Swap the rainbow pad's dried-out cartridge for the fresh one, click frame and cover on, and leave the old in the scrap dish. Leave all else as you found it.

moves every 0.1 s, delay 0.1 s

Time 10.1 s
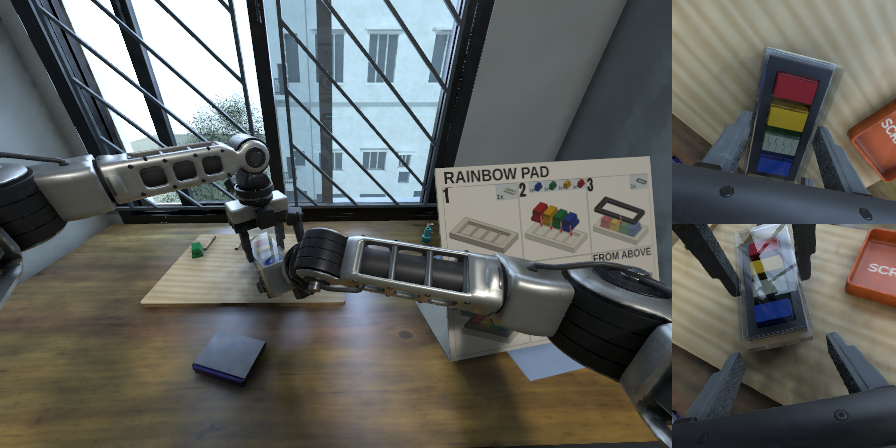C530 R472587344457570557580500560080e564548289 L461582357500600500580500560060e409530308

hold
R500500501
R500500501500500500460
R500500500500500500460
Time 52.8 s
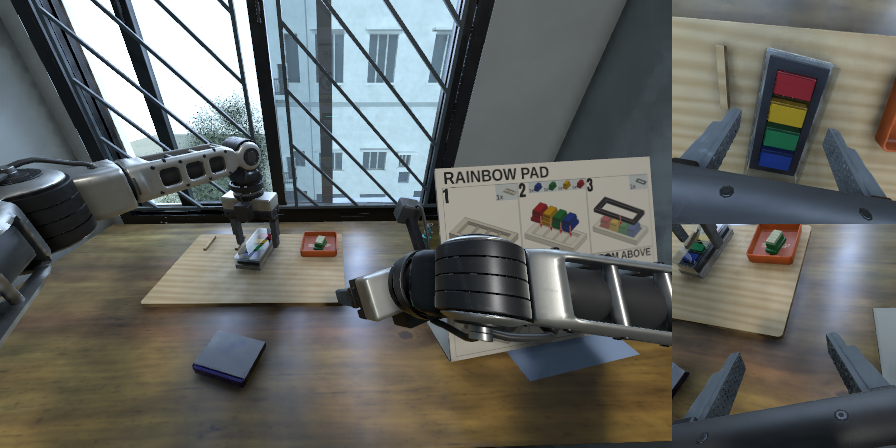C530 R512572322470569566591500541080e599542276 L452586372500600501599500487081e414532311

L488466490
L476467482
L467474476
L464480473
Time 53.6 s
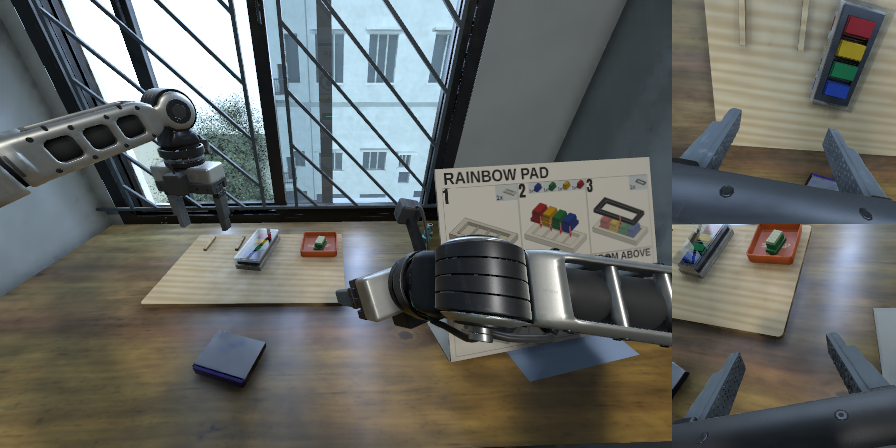C530 R512572322470569566591500541080e599542276 L431564357500600501599500487081e396526297

L495499496
hold
hold
hold
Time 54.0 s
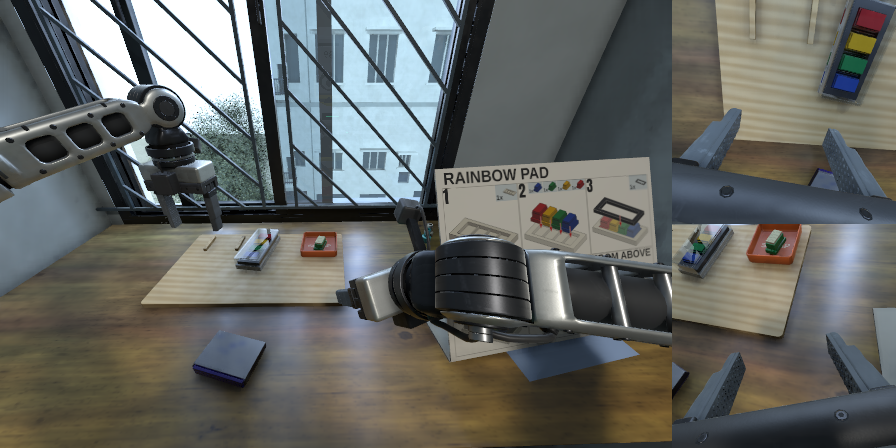C530 R512572322470569566591500541080e599542276 L429563355500600501599500487081e394526295

L500500500
hold
hold
hold
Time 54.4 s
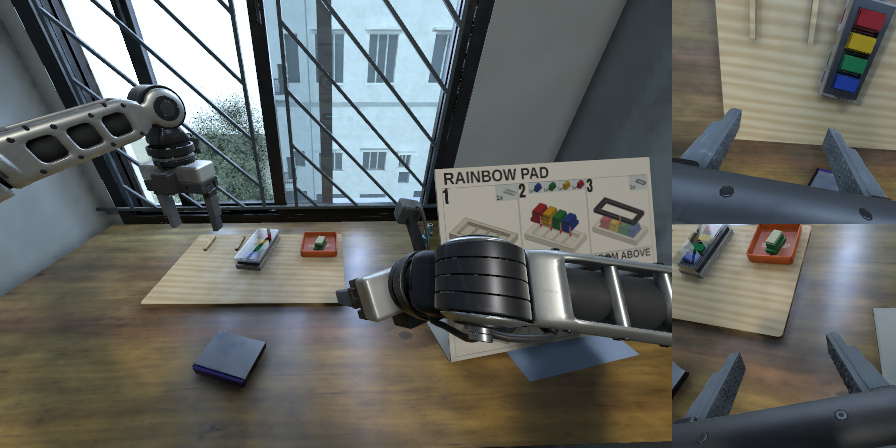C530 R512572322470569566591500541080e599542276 L429563355500600500599500487081e394526295

hold
hold
hold
hold
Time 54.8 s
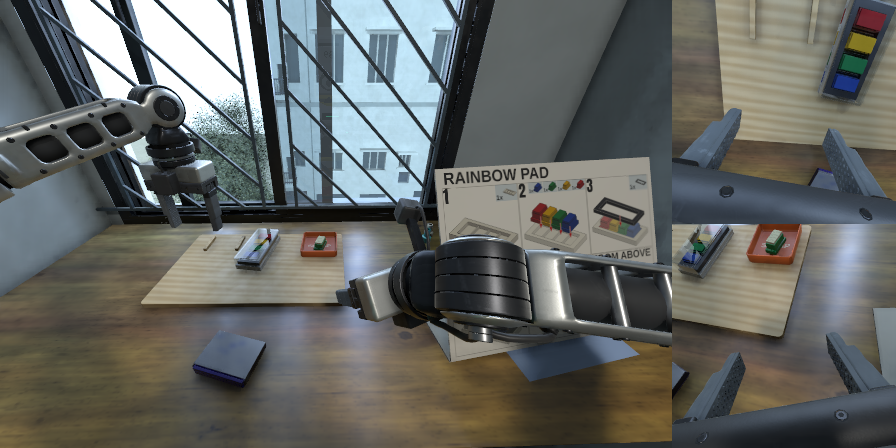C530 R512572322470569566591500541080e599542276 L429563355500600500599500487081e394526295

done
